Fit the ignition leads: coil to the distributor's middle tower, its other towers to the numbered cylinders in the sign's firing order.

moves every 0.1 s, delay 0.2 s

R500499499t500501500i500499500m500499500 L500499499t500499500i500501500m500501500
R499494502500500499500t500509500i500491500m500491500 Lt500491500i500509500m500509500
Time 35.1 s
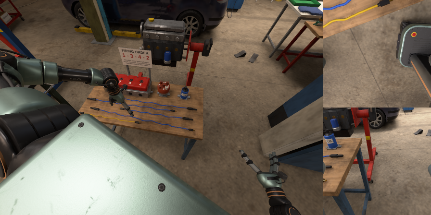C555 R616664294508517598599504491126t500425646i512574647m488574647e568624176 L441659359500600500583500444126t500575645i512426647m488426647e388557319

R498486508499499497500t500512500i500488500m500488500 Lt500488500i500512500m500512500e500499501
R497480513496495491500t500511500i500489500m500489500 Lt500489500i500511500m500511500
R496480516492490482500t500508499i500490499m500490499 Lt500491500i500511500m500511500
R495483517488486475500t500507500i500489500m500489500 Lt500493500i500511500m500511500
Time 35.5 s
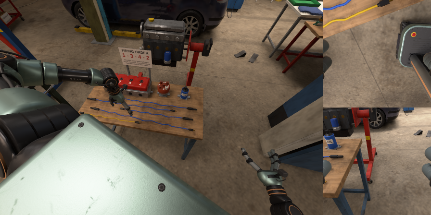C555 R616662295508518598600502491116t500433646i512566647m488566647e568625177 L441659360500600500583500444117t500568646i512434647m488434647e388558319

R494488517486484471500t500506500i500489500m500489500 Lt500494500i500511500m500511500
R494491516485483469500t500506500i500488500m500488500 Lt500494500i500511500m500511500
R495493515485484470500t500507500i500489500m500489500 Lt500494500i500511500m500511500
R497490516484484470500t500507500i500489500m500489500 Lt500493500i500511500m500511500
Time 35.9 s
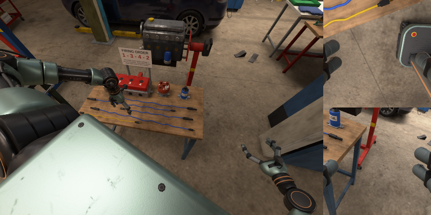C555 R613655303498534594593467514092t500443646i512552647m488552647e572625180 L441659360500600500583500444092t500557646i512448647m488448647e388557319

R499488516483485470500t500508500i500488500m500488500 Lt500492500i500511500m500511500
R501484514481487471500t500509500i500488500m500488500 Lt500491500i500512500m500512500
R503481512480489472500t500509500i500488500m500488500 Lt500491500i500512500m500512500
R503479508480492476500t500509500i500488500m500488500 Lt500491500i500512500m500512500
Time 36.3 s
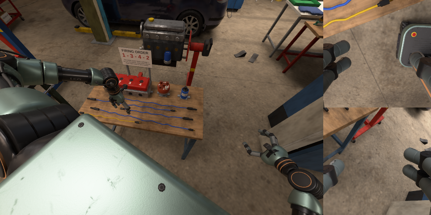C555 R612652310497556583566439543070t500451646i512538647m488538647e573627191 L441659360500600500583500444071t500549646i512461647m488461647e388557319

R502478505481495480500t500509500i500495500m500495500 Lt500491500i500506500m500506500
R500479501483497486500t500512500i500494500m500494500 Lt500489500i500506500m500506500
R499482498485498490500t500512500 Lt500488500i500504500m500504500
R498487498489499494500t500508500i500499500m500499500 Li500501500m500501500
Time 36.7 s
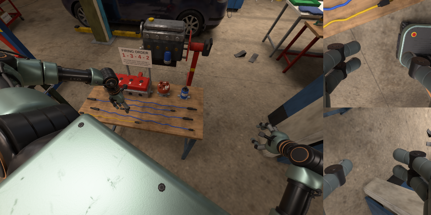C555 R613644313510575565541437566049t500462646i512527647m488527647e569629209 L441659359500600500583500444049t500538646i512472647m488472647e388557319

R498491500493500497500t500510497i500490497m500490497 Lt500489497i500510497m500510497
R499495500t500504500i500499500m500499500 Lt500495500i500501500m500501500
R500497499t500512497i500491498m500491498 Lt500488497i500509498m500509498
Rt500500501i500503501m500503501 Lt500500501i500497501m500497501
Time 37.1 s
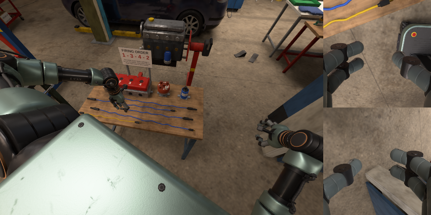C555 R612639313515582555535444575031t500474645i512522646m488522646e565628221 L441659359500600500583500444031t500526645i512478646m488478646e388557319

R500499498500500500500
Ri500505501m500505501 Lt500505501
hold
L499498498
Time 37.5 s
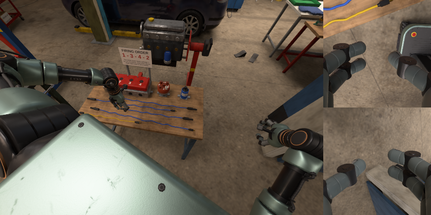C555 R612639313516583554535444575029t500476645i512522646m488522646e565628223 L441659359500600500583500444029t500523645i512478646m488478646e388557319

hold
R501499498
hold
hold
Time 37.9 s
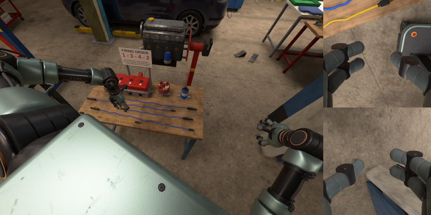C555 R612639313516583554535444575031t500475645i512524647m488524647e565628223 L441659359500600500583500444032t500525645i512476646m488476646e389557319

hold
L500498498
L503499497500498498500
L509499496500495495500
L516498495499491492500
L523497494498488489500
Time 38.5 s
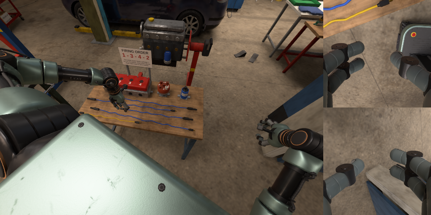C555 R612639313516583554535444575031t500475645i512524647m488524647e565628223 L442659359501600500583499445032t500525645i512476646m488476646e389557319

L529496494497484485500
L535494494497481482500e498508495
L539491496495477480500e497509494
L546486497493473476500e497513492
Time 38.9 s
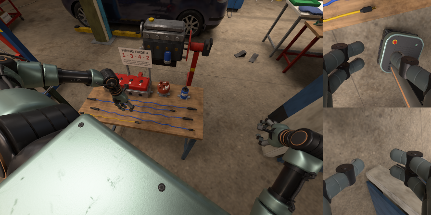C555 R612639313516583554535444575031t500475645i512524647m488524647e565628223 L449659358513599498589488456032t500525645i512476646m488476646e388559318

L549481501491470474500e497514493
L550475505489467472500e497515492
L548470510486464470500
L546464515482461467500
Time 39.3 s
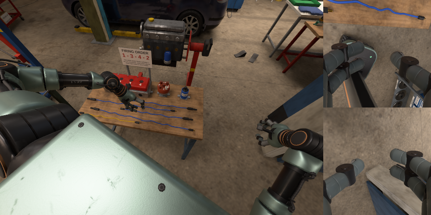C555 R612639313516583554535444575031t500475645i512524647m488524647e565628223 L470654357546589500589454496032t500525645i512476646m488476646e387563315

L541460520479460465500
L534456526477459463500
L525455531474458462500
L514456535471458461500
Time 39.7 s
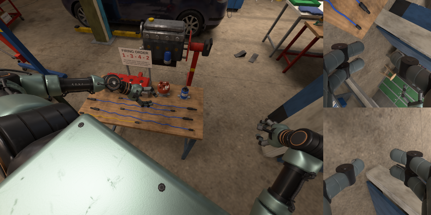C555 R612639313516583554535444575031t500475645i512524647m488524647e565628223 L489640364576563515549428550032t500525645i512476646m488476647e386570312

L503459538469458459500
L492466539467459458500
L483474538466459456500
L474483535465459455500
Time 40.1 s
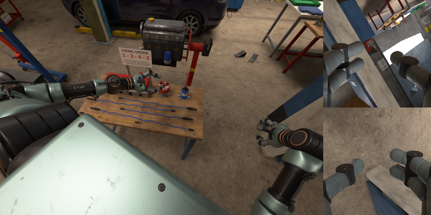C555 R612639313516583554535444575031t500475645i512524647m488524647e565628223 L496622379583530546471452583032t500525645i512476646m488476647e386578308

L468495529465461456500
L465506523465461456500
L465516515465462457500
L466525506466463458500
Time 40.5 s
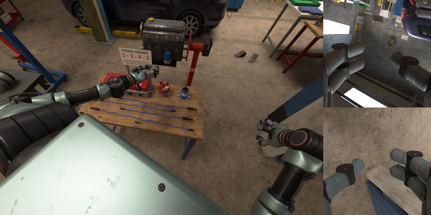C555 R612639313516583554535444575031t500475645i512524647m488524647e565628223 L486615395560516578421525556032t500525645i512476647m488476647e388587303

L470526500470466466500
L474522498476470478500
L480516497481477491500
L483513495483482497500
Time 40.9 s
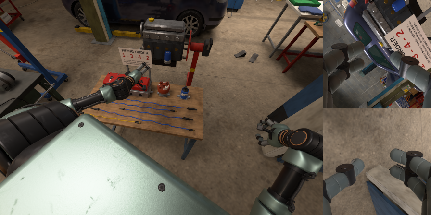C555 R612639313516583554535444575031t500475645i512524647m488524647e565628223 L472624400528532590441580490032t500525645i512476646m488476647e392596300

L486512492483485500500
L489512488484488501500
R500499498 L493511485484490501500
L495509484484492501500
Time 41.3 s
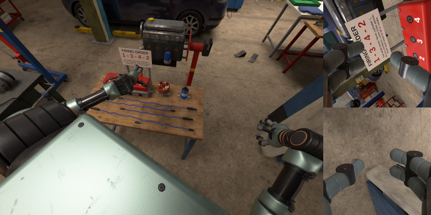C555 R612639313516583554535444575031t500475645i512524647m488524647e565628223 L464631398506554584455577454032t500525645i512476647m488476647e397601301

L497507484486494501500
L499506484487496501500
L500505484488497501500
L500503486490498500500
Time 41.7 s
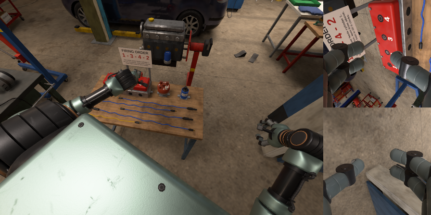C555 R612639313516583554535444575031t500475645i512524647m488524647e565628223 L461636392496571571461564434032t500525645i512476647m488476647e401604303

L500503488492498500500
L500501491495499501500
L501500493496499501500
hold
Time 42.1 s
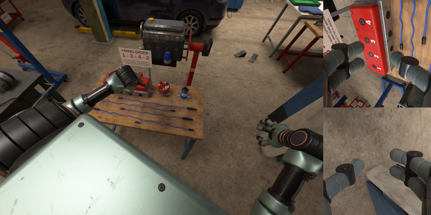C555 R612639313516583554535444575031t500475645i512524647m488524647e564628223 L461639387493580560463553424032t500525645i512476647m488476647e402604304

hold
hold
hold
hold
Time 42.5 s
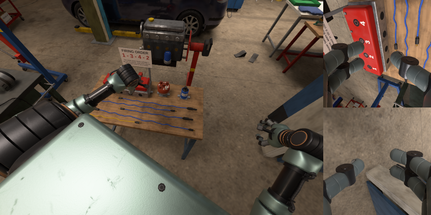C555 R612639313516583554535444575031t500475645i512524647m488524647e565628223 L461639385492582556463550422032t500525645i512476647m488476647e404606304

L500498497
hold
L500498498
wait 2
B501503501
B502511506
L499499499 B504523512
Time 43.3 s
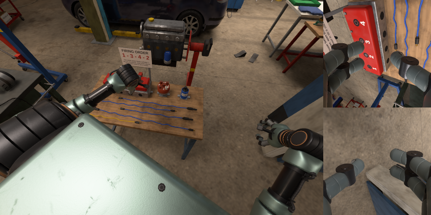C555 R612639313516583554535444575031t500475645i512524647m488524647e565628223 L461639385492582557463550422032t500525645i512476647m488476647e404605305

B506536519
B508547524
B509557529
B509563532
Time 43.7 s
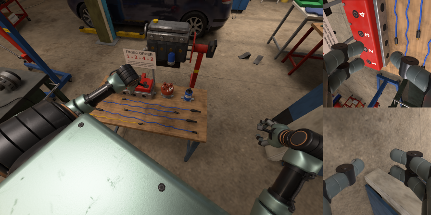C555 R612639314515582555536444575031t500475645i512524647m488524647e562628225 L461638386492582557463551422032t500525645i512476647m488476647e401606307

B510568535
B510568535
B510566534
B509562532
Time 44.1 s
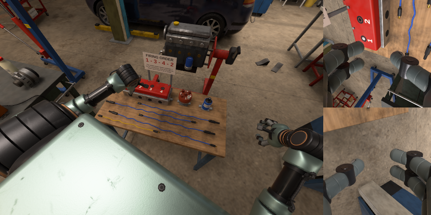C555 R612639313515583554535444575031t500475645i512524647m488524647e561628226 L461639385492582556463550422032t500525645i512476647m488476647e399605306

B509558530
B508549526
B506538520
B504526514
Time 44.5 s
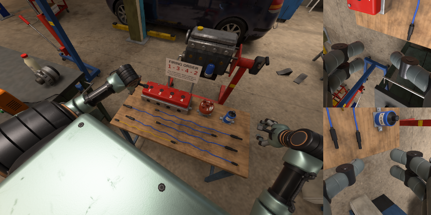C555 R612639313516583554535444575031t500475645i512524647m488524647e565628222 L461639385492582556463550422032t500525645i512476647m488476647e404605304

B502515507
hold
hold
hold
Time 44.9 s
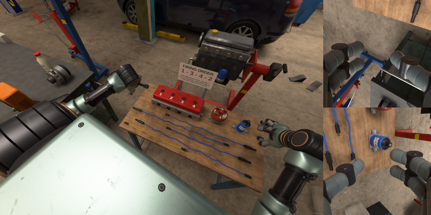C556 R613639312516583554535444575031t500475645i512524647m488524647e567628220 L462639384493582556463550422032t500525645i512476647m488476647e406606303

hold
hold
hold
hold
